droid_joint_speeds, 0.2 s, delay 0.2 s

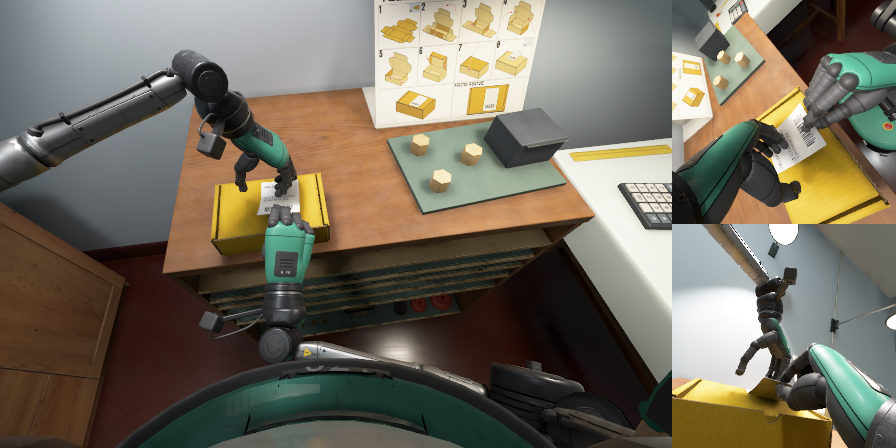R joints 15 8 -77 91 -93 -77 114, 393 107 924, 91 18 -37, 40 -22 89, 0, tips 15 44 123, 17 54 125, 6 45 63, -10 43 56, -22 42 51. L joints 64 45 -69 99 79 -78 -31, 454 143 922, -6 33 -94, -17 93 34, 51, tips 15 -14 124, 21 -79 125, 4 -80 125, -12 -80 122, -27 -83 109. Torso joints 316. Base. Head 0 54. Camera 97 0 1358, 53 0 -85, 0 -100 0

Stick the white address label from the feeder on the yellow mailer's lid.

[0.00, -0.01, 0.00, -0.01, 0.00, 0.00, 0.00, 1.00, 0.000, 0.000, 0.000, 0.000, 0.000, 0.000, 0.000, 0.000, 0.000, 0.000, 0.000, 0.000, 0.000, 0.000, 0.000, -0.02, 0.00, -0.01, -0.02, -0.01, 0.02, -0.02, 0.46, 0.000, 0.000, 0.000, -0.001, -0.005, 0.002, 0.000, 0.000, 0.000, 0.000, 0.000, 0.000, 0.000, 0.000, 0.000, 0.000, 0.000, 0.000, 0.00, 0.00, 0.00]
